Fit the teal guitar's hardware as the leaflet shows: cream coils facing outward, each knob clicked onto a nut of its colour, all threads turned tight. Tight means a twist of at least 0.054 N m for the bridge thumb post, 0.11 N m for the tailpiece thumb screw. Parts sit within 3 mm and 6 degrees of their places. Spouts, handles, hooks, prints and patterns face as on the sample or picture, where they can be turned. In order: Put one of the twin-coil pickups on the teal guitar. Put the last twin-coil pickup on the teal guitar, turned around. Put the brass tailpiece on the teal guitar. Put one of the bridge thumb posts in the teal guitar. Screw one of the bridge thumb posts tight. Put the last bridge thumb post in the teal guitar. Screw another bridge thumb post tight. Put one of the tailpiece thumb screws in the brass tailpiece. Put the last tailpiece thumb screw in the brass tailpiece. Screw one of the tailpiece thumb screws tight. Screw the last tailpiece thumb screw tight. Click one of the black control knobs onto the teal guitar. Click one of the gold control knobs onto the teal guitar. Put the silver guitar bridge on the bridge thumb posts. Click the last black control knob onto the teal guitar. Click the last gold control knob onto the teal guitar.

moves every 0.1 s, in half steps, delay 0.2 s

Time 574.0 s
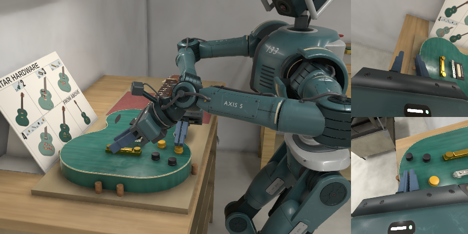C524 R502633501486558420402501518004e511593620 L462609456421560513515499599031e573576416

R499534502e499502493
R498540504508500497500e499502493
R496544503
R498546504511502496500
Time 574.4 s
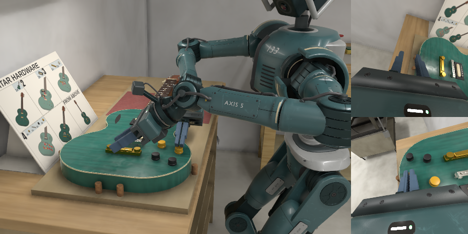C524 R503634501486557419401500517004e511593620 L462609456421560512515499599031e573576416

hold
hold
R497548505512502494500
hold
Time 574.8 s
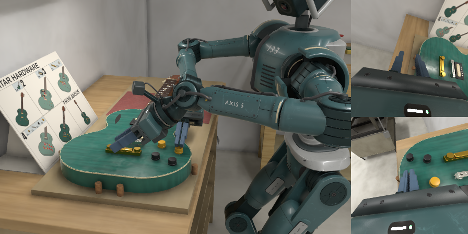C524 R503634500486556419401499517004e511593620 L462609456421560512515499599031e573576416

R497546505
R497536505
R497526505509502495500
R498510504506502496500
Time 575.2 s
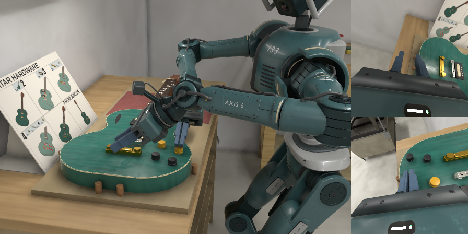C524 R502634500486556418401500517004e511593620 L462609456421560512515499599031e573576416

R499496502504500497500
R500490500
R501486498499500502527
hold
